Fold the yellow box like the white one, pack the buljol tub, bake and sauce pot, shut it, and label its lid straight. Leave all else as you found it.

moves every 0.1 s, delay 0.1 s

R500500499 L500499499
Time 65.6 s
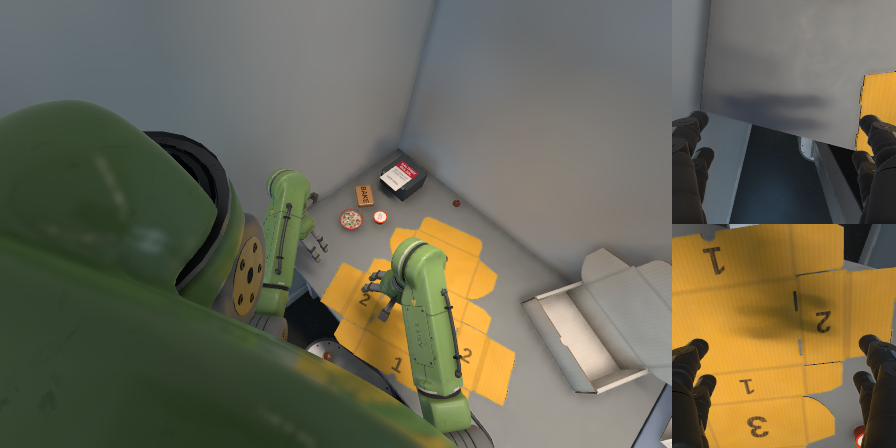C561 R537680294500600500419500558126t518426647i518574647m482574647r482426647e547637221 L475685339500600500581500442126t518574647i518426647m482426647r482574647e467629263 E535561

E490499
E465496
L500500499 E431492
E403489
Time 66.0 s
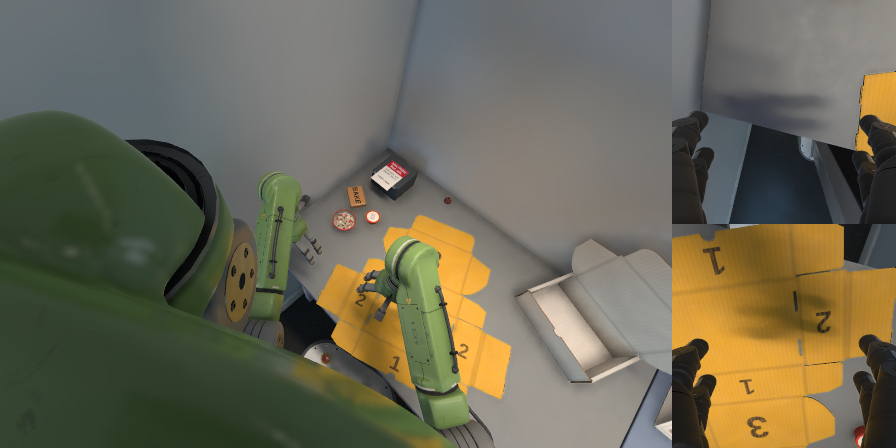C560 R532680297500600500414500552126t518426647i518574647m482574647r482426647e548637224 L467685337500600500586500448126t518574647i518426647m482426647r482574647e464629260 E531560

E391488
E399489
E425492
hold
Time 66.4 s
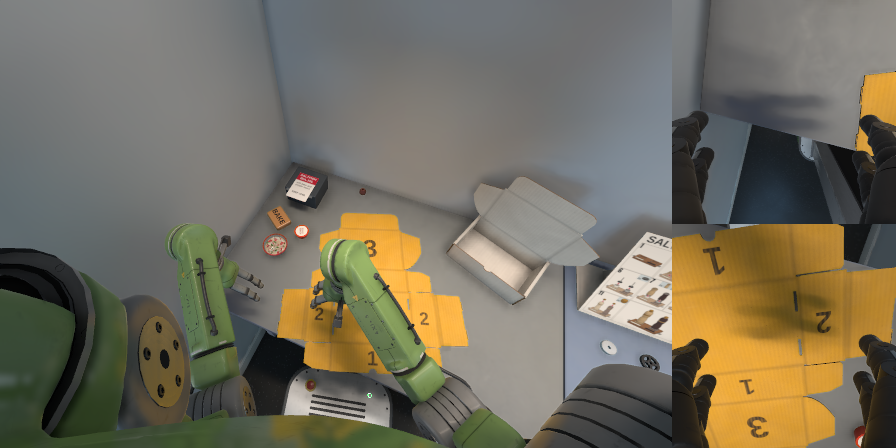C558 R502681303500600500401500510126t518426647i518574647m482574647r482426647e547638244 L426686312500600500599500490126t518574647i518426647m482426647r482574647e456630241 E506558

hold
hold
hold
hold
hold
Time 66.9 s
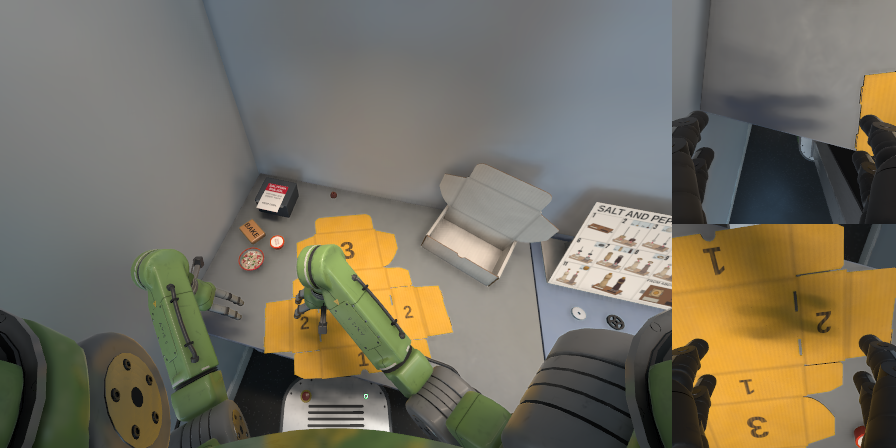C557 R495681303500600500400500500126t518426647i518574647m482574647r482426647e545638249 L418686304500600500600500500126t518574647i518426647m482426647r482574647e455630236 E500557

hold
hold
Re500499500 Le500507500
Re500498500 Le500512501
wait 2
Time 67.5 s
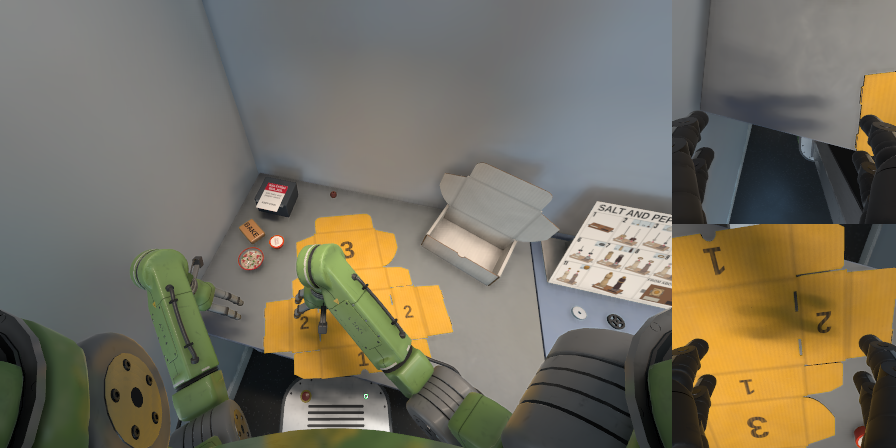C557 R495680303500600500400500500126t518426647i518574647m482574647r482426647e545637249 L418685304500600500600500500126t518574647i518426647m482426647r482574647e455632237 E500557

hold
hold
B494498500
B483494501
B469489503
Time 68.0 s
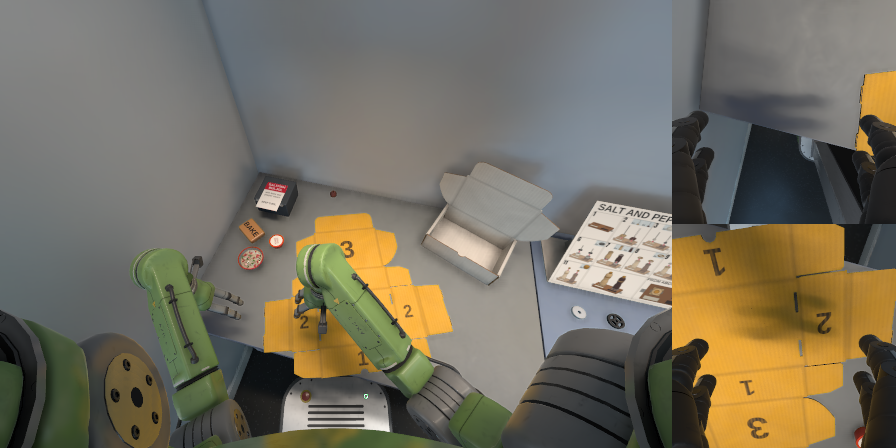C557 R495681302500600499400500500126t518426647i518574647m482574647r482426647e546637248 L419686303500600499600500500126t518574647i518426647m482426647r482574647e456632236 E500557

B457485504
B448482504
B444480504
R501499499 B444480504
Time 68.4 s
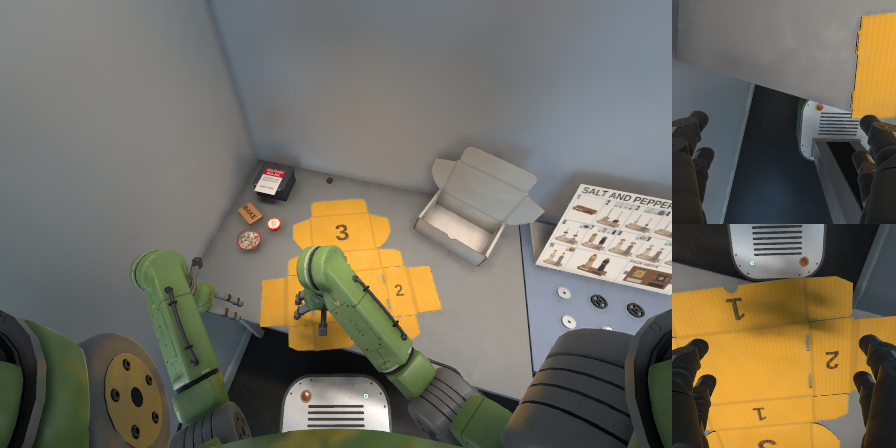C557 R495680302500600500400500500126t518426647i518574647m482574647r482426647e545637250 L419685302500600500600500500126t518574647i518426647m482426647r482574647e455632238 E500557

B448482504
B456485503
B467489502
B481493502
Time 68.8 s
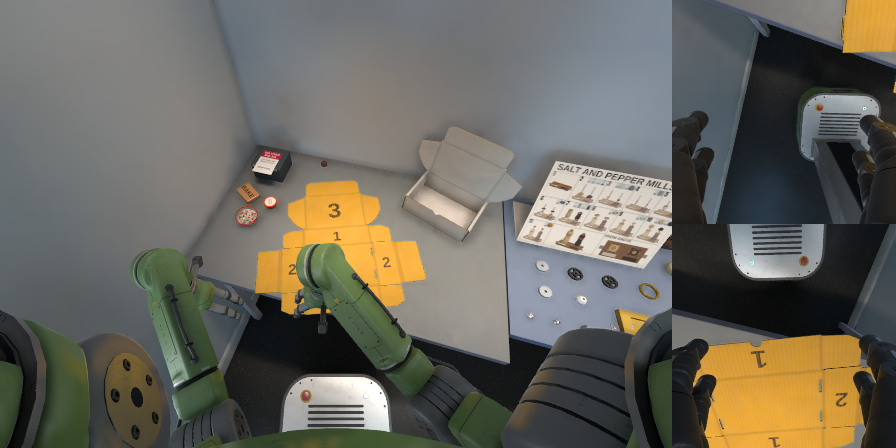C557 R494680304500600500400500500126t518426647i518574647m482574647r482426647e544637252 L418685305500600500600500500126t518574647i518426647m482426647r482574647e454632241 E500557

B493498501
hold
hold
hold
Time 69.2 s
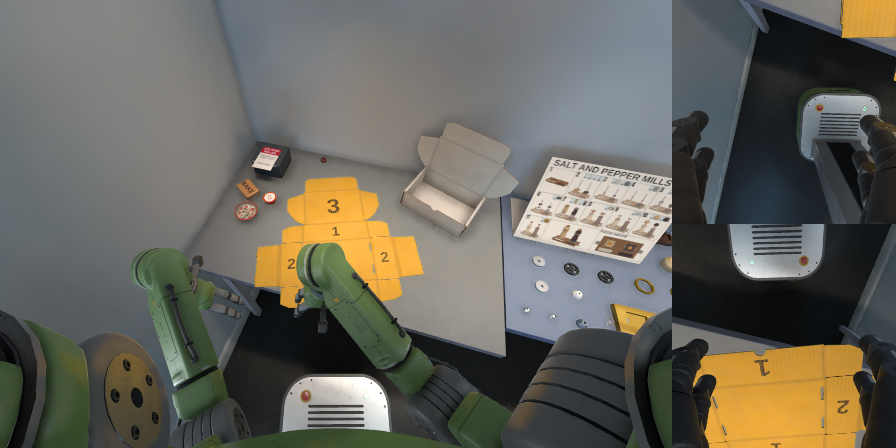C557 R494680303500600500400500500126t518426647i518574647m482574647r482426647e545637249 L418685304500600500600500500126t518574647i518426647m482426647r482574647e455632237 E500557

hold
hold
hold
hold
